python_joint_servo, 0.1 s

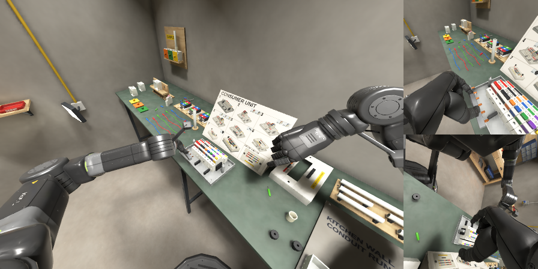R joints 65 51 -36 114 107 -95 -70, 389 -178 253, 41 11 -91, -53 84 -14, 43, tips 15 7 124, 15 86 126, 6 44 74, -10 40 66, -22 39 60. L joints 60 48 -67 123 27 -89 119, 497 171 126, 34 -37 -86, -73 -68 0, 17, tips 16 -24 124, 15 -67 126, 7 -45 65, -10 -42 58, -22 -41 53. Torso joints 324. Base. Head 10 39. Camera 86 15 575, 75 13 -65, 17 -99 0
right.servo_j([1.134, 0.882, -0.633, 1.996, 1.860, -1.651, -1.218])
right.gripper.move(0.043)
right.move_thumb(0.015, 0.007, 0.124)
right.move_index(0.015, 0.086, 0.126)
right.move_middle(0.006, 0.044, 0.074)
right.move_ring(-0.010, 0.040, 0.066)
right.move_little(-0.022, 0.039, 0.060)
left.servo_j([1.049, 0.835, -1.166, 2.143, 0.475, -1.548, 2.079])
left.gripper.move(0.017)
left.move_thumb(0.016, -0.024, 0.124)
left.move_index(0.015, -0.067, 0.126)
left.move_middle(0.007, -0.045, 0.065)
left.move_ring(-0.010, -0.042, 0.058)
left.move_little(-0.022, -0.041, 0.053)
torso.move(0.324)
base.move(0.000, 0.000, 0.000)
head.move(0.169, 0.680)

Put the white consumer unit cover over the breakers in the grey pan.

right.servo_j([1.107, 0.958, -0.610, 1.974, 1.794, -1.597, -1.142])
right.move_thumb(0.015, 0.006, 0.124)
right.move_index(0.014, 0.087, 0.126)
right.move_ring(-0.010, 0.041, 0.065)
right.move_little(-0.021, 0.039, 0.060)
left.servo_j([1.026, 0.629, -1.244, 2.088, 0.342, -1.724, 2.219])
left.gripper.move(0.002)
left.move_thumb(0.016, -0.029, 0.123)
left.move_index(0.016, -0.060, 0.124)
left.move_middle(0.007, -0.045, 0.064)
left.move_little(-0.021, -0.040, 0.053)
head.move(0.167, 0.680)
